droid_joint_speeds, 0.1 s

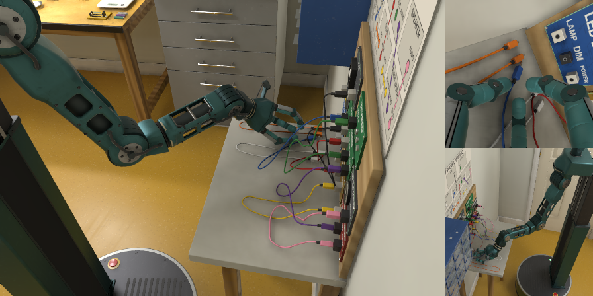R joints -31 14 83 16 -52 70, 583 255 38, 85 -2 -53, 25 -87 43, 22, tips 0 -20 152, 17 10 152, -17 10 152. Torso joints 703. Camera 447 -539 746, -6 72 -69, 100 3 -6

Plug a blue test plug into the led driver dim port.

[0.36, 0.02, 0.03, 0.69, -0.39, -1.02, 0.85, 0.000, 0.000, 0.000, 0.000, 0.000, 0.000, 0.000, 0.000, 0.000, 0.000]
